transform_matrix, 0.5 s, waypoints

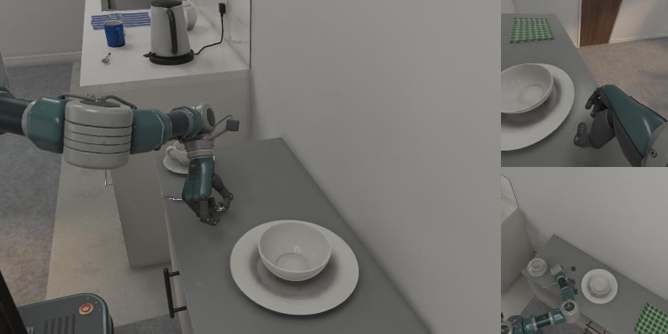R 543 -278 74, 43 -20 -88, -64 -75 -14, 18, tips 17 24 107, 17 69 108, 6 43 74, -10 40 66, -22 39 59. Camera 378 -995 680, 25 80 -54, 95 -30 1
matrix: 0.635 -0.643 0.428 0.543 -0.626 -0.753 -0.203 -0.278 0.452 -0.139 -0.881 0.074; gripper: 0.018; thumb: 0.017 0.024 0.107; index: 0.017 0.069 0.108; middle: 0.006 0.043 0.074; ring: -0.010 0.040 0.066; little: -0.022 0.039 0.059

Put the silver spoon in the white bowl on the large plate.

matrix: 0.846 -0.482 0.228 0.521 -0.470 -0.876 -0.108 -0.178 0.252 -0.016 -0.968 0.049; gripper: 0.014; thumb: 0.017 0.027 0.106; index: 0.017 0.065 0.107
